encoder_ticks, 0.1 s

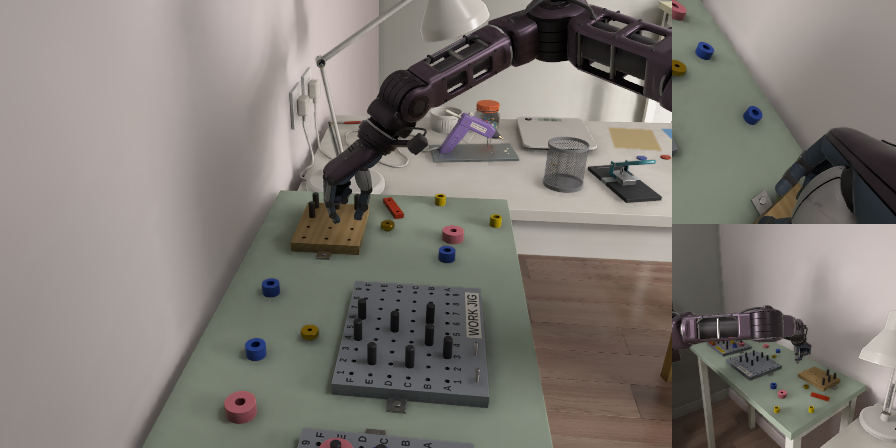R joints 106 52 -121 94 86 -36 20, 572 -214 78, 0 0 -100, 91 42 0, 11, tips 13 22 104, 13 56 106, 6 37 62, -8 34 55, -18 33 50. Torso joints 582. Base. Camera 403 672 538, 18 -87 -47, -98 -19 -3
3253,2645,673,3113,3031,1639,2280,11,13,22,104,13,56,106,6,37,62,-8,34,55,-18,33,50,582,0,0,2048

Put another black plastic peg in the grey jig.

3193,2629,733,2934,3198,1619,2034,11,13,22,104,13,57,106,5,37,62,-8,34,54,-17,33,49,582,0,0,2048
